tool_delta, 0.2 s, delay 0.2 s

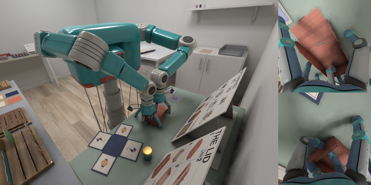R 18 501 514, 0 100 0, 57 0 82, 2, tips 0 -7 110, 79 0 120, 0 8 110, -80 0 119. L 86 481 583, 0 100 1, 93 0 -37, 112, tips 0 63 123, 96 0 109, 0 -62 123, -98 0 107. Base. Camera 508, -3 52 85, 100 5 0

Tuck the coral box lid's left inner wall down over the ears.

R500500502500501500498t500501499i504500498m500497498r496500498 L492498500500482499501t500499500i501500500m500500500r502500501 B500500500
